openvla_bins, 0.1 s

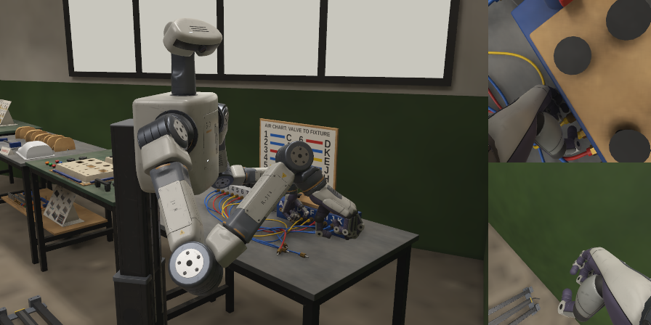R 217 181 1047, 0 98 22, 98 5 -19, 16, tips 17 25 106, 17 69 108, 6 44 74, -10 41 66, -22 40 60. L 258 258 1977, 56 78 -27, 51 -58 -63, 15, tips 17 -26 107, 17 -68 108, 6 -44 74, -10 -41 64, -22 -39 57. Base. Camera 728, 0 -97 -22

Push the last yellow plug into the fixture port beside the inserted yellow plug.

128 128 128 128 128 128 43 128 128 128 128 128 128 128 128 128 128 128 128 128 128 128 128 128 128 128 128 128 39 128 128 128 128 128 128 128 128 128 128 128 129 128 128 128 128 128 128
